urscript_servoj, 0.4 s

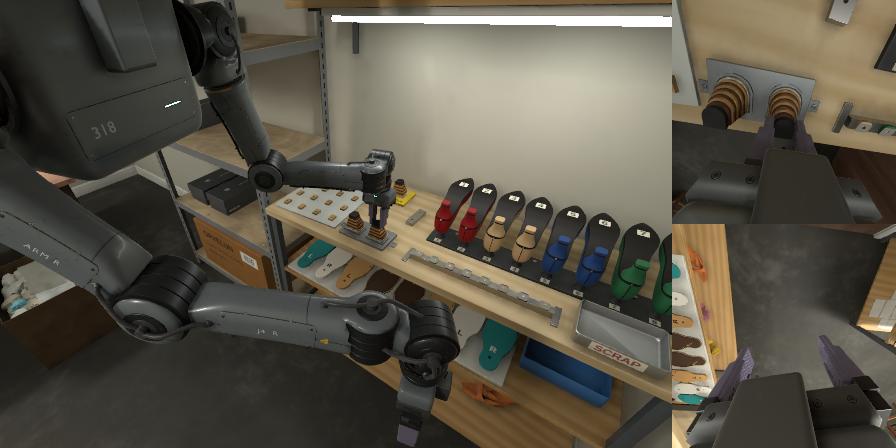R joints 31 -8 -14 56 1 -88 16, 584 -90 115, 0 0 -100, 0 -100 0, 94. L joints 5 7 17 85 69 -96 -13, 373 463 84, 0 -1 -100, 96 -28 0, 28. Torso joints 614. Base. Camera 577 -374 699, -32 75 -59, 93 36 -4
servoj([0.5397, -0.1472, -0.2410, 0.9831, 0.0096, -1.5406, 0.2720]) # right
rq_move(0) # right
servoj([0.0860, 0.1241, 0.3032, 1.4876, 1.2040, -1.6782, -0.2271]) # left
rq_move(178) # left
set_torso([0.614])
set_base([0.000, 0.000, 0.0000])

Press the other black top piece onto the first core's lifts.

servoj([0.5368, -0.1456, -0.2408, 0.9925, 0.0092, -1.5474, 0.2714]) # right
servoj([0.1045, 0.0744, 0.3587, 1.4593, 1.1875, -1.6033, -0.2641]) # left
rq_move(254) # left
set_torso([0.613])
set_base([0.000, 0.000, 0.0001])
